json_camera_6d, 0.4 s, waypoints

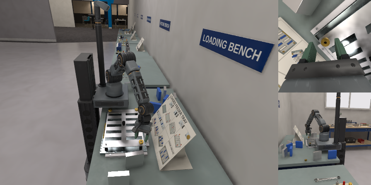R 15 274 920, -13 95 29, -93 -22 30, 54. Base. Camera 779, 4 -88 -47
{"arm": {"position": [0.015, 0.274, 0.920], "rotation": [-0.349, 0.227, -0.909, -0.928, -0.215, 0.303], "gripper": 0.054}, "base": [0.000, 0.000, 0.000]}

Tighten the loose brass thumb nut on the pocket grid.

{"arm": {"position": [0.015, 0.272, 0.922], "rotation": [0.145, 0.458, -0.877, -0.989, 0.029, -0.148], "gripper": 0.054}, "base": [0.000, 0.000, 0.000]}
